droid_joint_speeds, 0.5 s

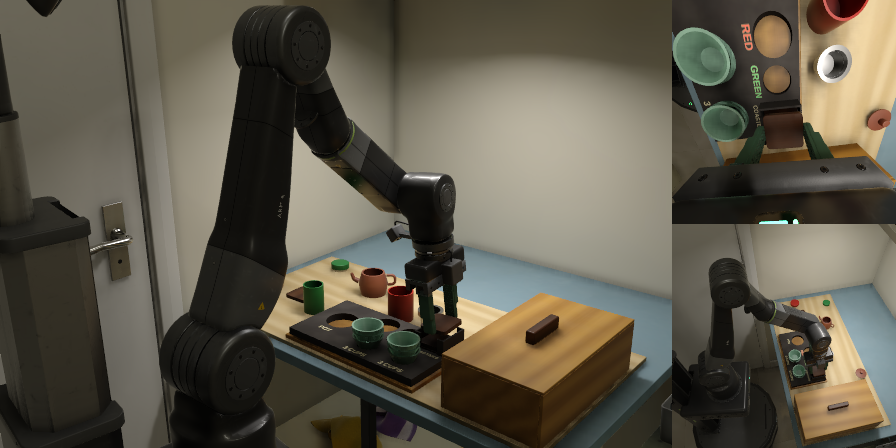R joints -11 27 102 -6 47 -84, 490 2 82, 9 -6 -99, 98 16 8, 53. Torso joints 397. Base. Camera -339 -805 641, 57 76 -32, 79 -61 -3

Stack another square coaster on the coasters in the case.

[0.03, 0.05, -0.05, 0.13, 0.08, -0.12, 0.57, 0.000, 0.000, 0.000, 0.000]
